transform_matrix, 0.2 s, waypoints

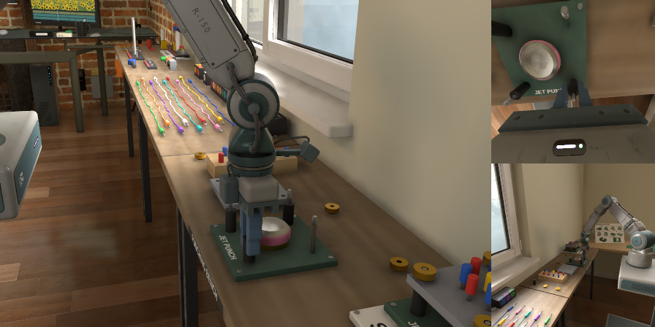R 515 -244 46, 0 -1 -100, 3 -100 1, 18. Base. Camera 327 -883 428, 25 90 -35, 96 -26 2
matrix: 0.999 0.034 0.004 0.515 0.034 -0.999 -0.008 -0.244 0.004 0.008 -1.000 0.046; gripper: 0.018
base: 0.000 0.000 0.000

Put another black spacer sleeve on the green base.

matrix: 0.999 0.034 0.005 0.515 0.034 -0.999 -0.008 -0.244 0.005 0.008 -1.000 0.042; gripper: 0.000
